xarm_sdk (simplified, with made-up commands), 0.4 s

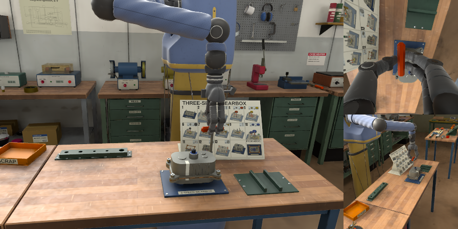R 738 -50 200, 4 2 -100, 99 10 5, 12, tips 0 -17 176, 15 17 177, -15 18 178. Base. Camera 1659 -272 552, -95 6 -31, 6 100 2
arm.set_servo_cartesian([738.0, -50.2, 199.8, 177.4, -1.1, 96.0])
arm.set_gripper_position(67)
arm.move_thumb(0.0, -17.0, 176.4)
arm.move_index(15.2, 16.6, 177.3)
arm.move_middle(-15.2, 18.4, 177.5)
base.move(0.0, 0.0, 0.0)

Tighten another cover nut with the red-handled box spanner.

arm.set_servo_cartesian([736.7, -50.2, 209.5, 177.1, -0.9, 100.6])
arm.set_gripper_position(3)
arm.move_thumb(0.0, 7.6, 164.8)
arm.move_index(15.2, 0.1, 170.2)
arm.move_middle(-15.2, -3.3, 168.8)
